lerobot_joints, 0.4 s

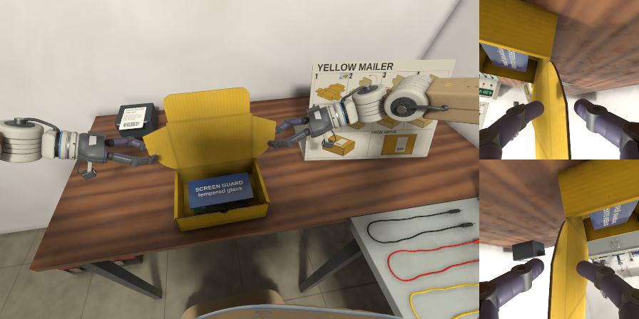R joints 94 53 -118 89 -10 34 -7, 486 -185 1006, 22 84 -50, -92 35 19, 32, tips 0 -23 146, 0 25 146. L joints 88 46 -108 85 -17 33 -10, 493 139 1004, 17 -85 -50, 94 30 -19, 30, tips 0 23 146, 0 -23 147. Torso joints 539. Base. Camera 96 -15 1404, 63 -12 -76, -19 -98 0
{"right_j1.pos": 93.8, "right_j2.pos": 52.6, "right_j3.pos": -117.8, "right_j4.pos": 89.2, "right_j5.pos": -9.8, "right_j6.pos": 34.2, "right_j7.pos": -7.1, "right_grip.pos": 25, "right_thumb_x.pos": 0.0, "right_thumb_y.pos": -23.4, "right_thumb_z.pos": 146.2, "right_index_x.pos": 0.0, "right_index_y.pos": 25.2, "right_index_z.pos": 146.3, "left_j1.pos": 88.1, "left_j2.pos": 46.2, "left_j3.pos": -107.6, "left_j4.pos": 85.3, "left_j5.pos": -17.3, "left_j6.pos": 33.1, "left_j7.pos": -10.0, "left_grip.pos": 23, "left_thumb_x.pos": 0.0, "left_thumb_y.pos": 23.2, "left_thumb_z.pos": 146.0, "left_index_x.pos": 0.0, "left_index_y.pos": -22.9, "left_index_z.pos": 146.7, "t1.pos": 538.6, "forward.pos": 0.0, "left.pos": 0.0, "turn_left.pos": 0.0}

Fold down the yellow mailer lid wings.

{"right_j1.pos": 93.1, "right_j2.pos": 52.1, "right_j3.pos": -117.5, "right_j4.pos": 89.2, "right_j5.pos": -9.5, "right_j6.pos": 33.3, "right_j7.pos": -7.0, "right_grip.pos": 15, "right_thumb_x.pos": 0.0, "right_thumb_y.pos": -15.4, "right_thumb_z.pos": 146.2, "right_index_x.pos": 0.0, "right_index_y.pos": 19.0, "right_index_z.pos": 146.2, "left_j1.pos": 87.6, "left_j2.pos": 45.6, "left_j3.pos": -107.4, "left_j4.pos": 85.4, "left_j5.pos": -17.0, "left_j6.pos": 32.2, "left_j7.pos": -9.9, "left_grip.pos": 12, "left_thumb_x.pos": 0.0, "left_thumb_y.pos": 15.3, "left_thumb_z.pos": 145.9, "left_index_x.pos": 0.0, "left_index_y.pos": -15.2, "left_index_z.pos": 146.7, "t1.pos": 538.6, "forward.pos": -0.2, "left.pos": 0.2, "turn_left.pos": 0.0}
